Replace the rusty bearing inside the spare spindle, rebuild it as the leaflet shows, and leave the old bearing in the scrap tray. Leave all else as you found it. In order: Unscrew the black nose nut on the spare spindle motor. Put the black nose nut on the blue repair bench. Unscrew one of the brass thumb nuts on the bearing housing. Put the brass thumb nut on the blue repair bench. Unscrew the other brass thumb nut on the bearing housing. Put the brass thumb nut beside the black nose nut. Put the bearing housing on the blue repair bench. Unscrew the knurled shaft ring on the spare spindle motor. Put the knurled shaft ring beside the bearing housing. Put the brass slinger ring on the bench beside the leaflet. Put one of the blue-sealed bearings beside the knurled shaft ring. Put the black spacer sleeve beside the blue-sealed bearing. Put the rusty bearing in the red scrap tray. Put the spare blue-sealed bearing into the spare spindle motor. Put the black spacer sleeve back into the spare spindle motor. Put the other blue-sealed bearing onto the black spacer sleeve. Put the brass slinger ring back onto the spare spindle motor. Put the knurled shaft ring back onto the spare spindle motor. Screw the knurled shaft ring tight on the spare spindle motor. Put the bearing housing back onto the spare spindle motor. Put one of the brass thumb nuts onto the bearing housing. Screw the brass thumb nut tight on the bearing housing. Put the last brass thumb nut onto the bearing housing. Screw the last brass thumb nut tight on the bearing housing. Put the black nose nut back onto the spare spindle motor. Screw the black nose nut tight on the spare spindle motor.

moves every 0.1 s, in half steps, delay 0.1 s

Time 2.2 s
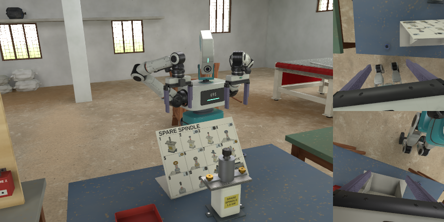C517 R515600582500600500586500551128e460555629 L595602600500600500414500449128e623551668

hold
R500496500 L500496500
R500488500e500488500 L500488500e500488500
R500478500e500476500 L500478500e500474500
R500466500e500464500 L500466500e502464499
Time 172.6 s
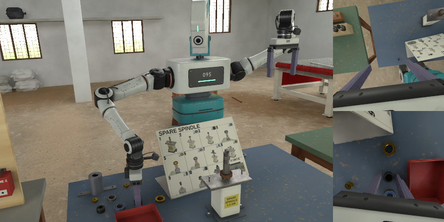C517 R467673486500600500512500401049e428570541 L639556567500600500406500466128e669523627

R504450499500500500512
R512426498
R528408495
R550400491
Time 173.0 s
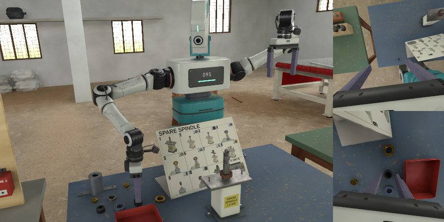C517 R469660486500600499512499401049e426566542 L639556567500600500406500466128e669523627

R566398490
R576402489
R584406486e539478455
R588412485
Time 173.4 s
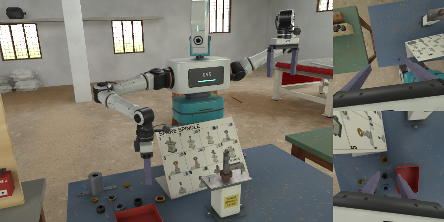C517 R484638484500600500512500401061e432562535 L639556567500600500406500466128e669523627

R592414483
R594418485
R598422483
R600426484
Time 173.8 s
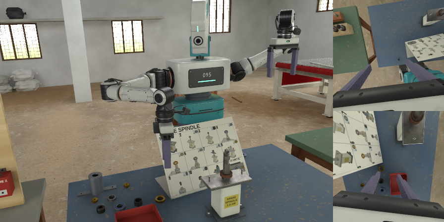C517 R504619480500600500512500401061e446557524 L639556567500600500406500466128e669523627

R602430482
R606434483
R608438482
R612444481
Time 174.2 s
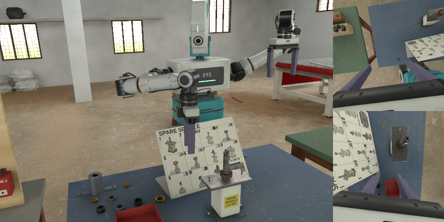C517 R527604476500600500512500401061e468550515 L639556567500600500406500466128e669523627

R608460482
R598480483
R578504486
R554530490
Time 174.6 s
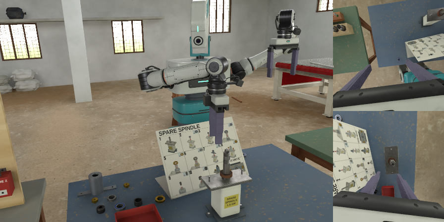C517 R549596473500600501512501401061e491546513 L639556567500600500406500466128e669523627

R529558492
R511582494
R501594497
R499598498
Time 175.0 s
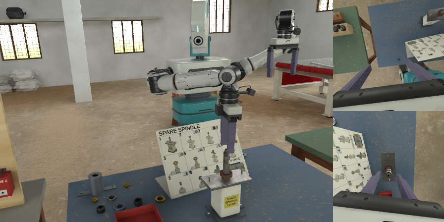C517 R555610471500600500512500401061e493554513 L639556567500600500406500466128e669523627

R500588500
R500570500
R500552500
R500536500
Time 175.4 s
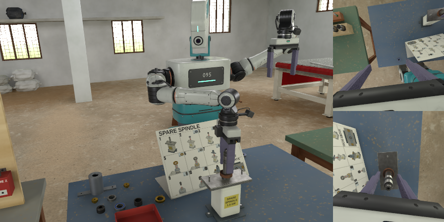C517 R555628471500600500512500401061e492562513 L639556567500600500406500466128e669523627

R500520500
R500508500
R500502500500500500460
R500500500500500500460
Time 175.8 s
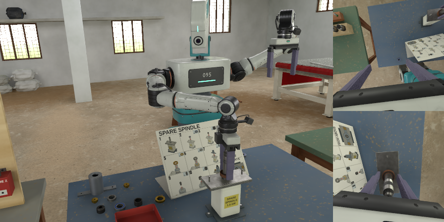C517 R555632471500600500512500401061e492563513 L639556567500600500406500466128e669523627

R500500500500500500460
hold
hold
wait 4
R500500500500500500460
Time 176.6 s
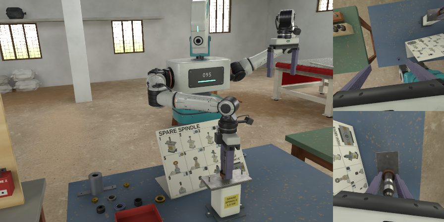C517 R555632471500600500512500401045e492563513 L639556567500600500406500466128e669523627

R500498500500500500490
R500498500500500500490
R500490500500500500490
R500476500
R500462500
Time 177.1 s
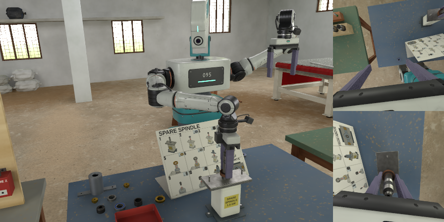C517 R555630471500600500512500401045e492562513 L639556567500600500406500466128e669523627

R500452500
R500444500
R500436500
R500432500
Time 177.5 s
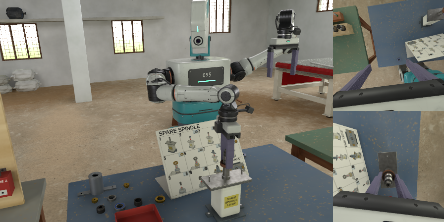C517 R555618471500600500512500401045e492556513 L639556567500600500406500466128e669523627

R500430500
R500438500
R501452502
R500470500
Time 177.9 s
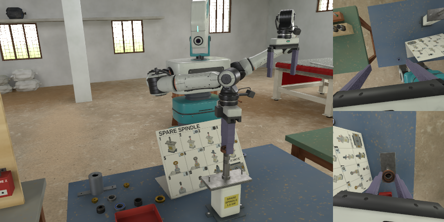C517 R555604471500600500512500401045e494550513 L639556567500600500406500466128e669523627

R500488500
hold
hold
R500500500
R493494498
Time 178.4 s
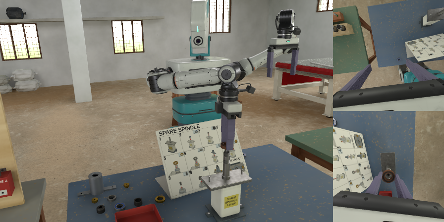C517 R555603471500600500512500401045e494549513 L639556567500600500406500466128e669523627

R482486496
R459486493
R432494487
R407506481
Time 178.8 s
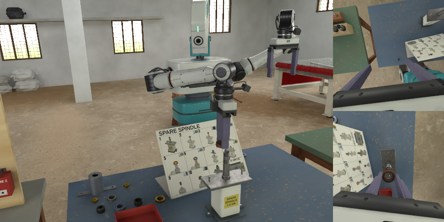C517 R546601470500600500512500401045e486549513 L639557567500600500406500466128e669523627

R389518479
R383528479
R382536477e415512517
R384542476
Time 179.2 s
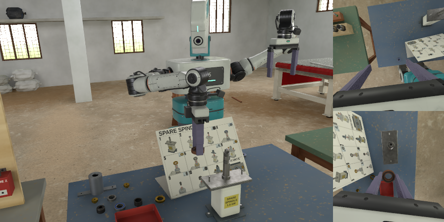C517 R521607465500600500512500401045e466552515 L639556567500600500406500466128e669523627

R387546478
R389552479
R394558480
R398566480
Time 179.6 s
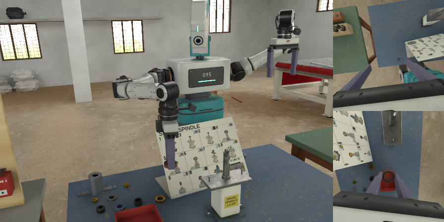C517 R497618460500600500512500401045e452557520 L639556567500600500406500466128e669523627

R402574481
R409582483
R419592486
R437592488
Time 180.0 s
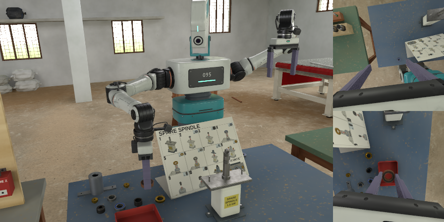C517 R477636456500600500512500401045e446564524 L639556567500600500406500466128e669523627

R459588491
R479572495
R490550497
R496528499
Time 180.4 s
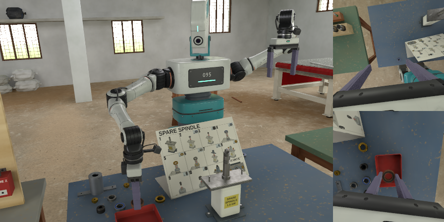C517 R470652455500600500512500401045e446570525 L639556567500600500406500466128e669523627

hold
R502502499
hold
hold
R500514500
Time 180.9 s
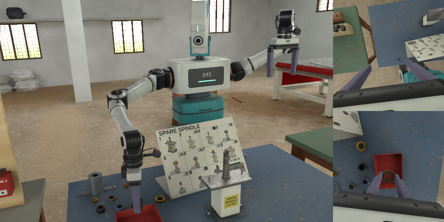C517 R470654455500600500512500401045e447570525 L639556567500600500406500466128e669523627

R502532499
R502550499
R501558497
R500552500
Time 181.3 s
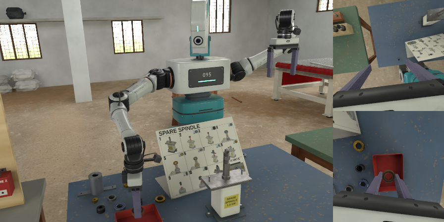C517 R471662455500600500512500401045e450575524 L639556567500600500406500466128e669523627

R500540500
R499528498
R500522500
R500512500
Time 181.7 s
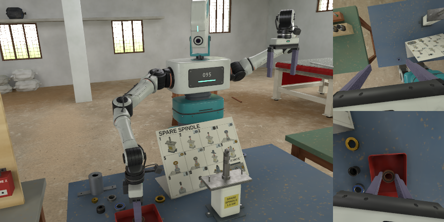C517 R471671455500600500512500401045e453578523 L639556567500600500406500466128e669523627

hold
hold
R500502500500500500513
hold
hold
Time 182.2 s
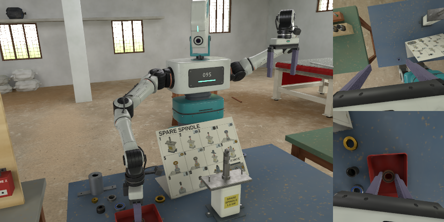C517 R471671455500600500512500401045e453579523 L639556567500600500406500466128e669523627

hold
R500498500
R500486500
R500468500
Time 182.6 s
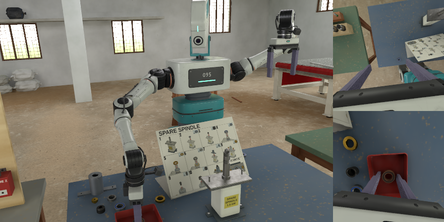C517 R471671455500600500512500401058e452578523 L639556567500600500406500466128e669523627

R500446500
R500428500
R500410500
R500396500
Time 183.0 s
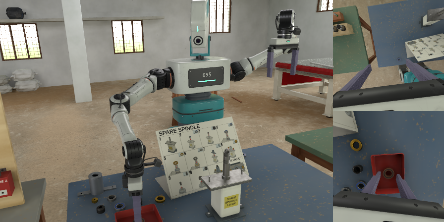C517 R471658455500600499512499401058e447571524 L639556567500600500406500466128e669523627

R500390500e485450501
R500392500
R500406500
R498424501
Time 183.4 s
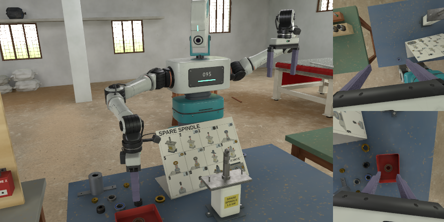C517 R471635455500600499512499401058e444562525 L639556567500600500406500466128e669523627

R500446500
R502466499
R502484499
hold
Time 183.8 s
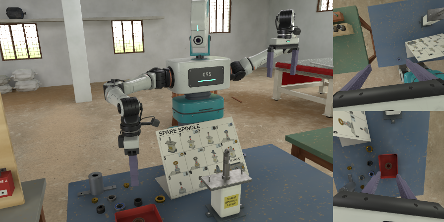C517 R471624455500600500512499401058e444559525 L639556567500600500406500466128e669523627

R500500500
hold
hold
B493500506
B482500517
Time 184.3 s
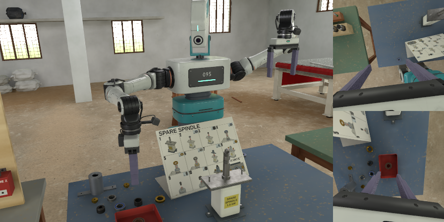C517 R472624455500600500513500401058e444559525 L639557568500600500406500466128e669523629

B469499529
L501498508 B458499538
R501498502 B449498547
B443497553
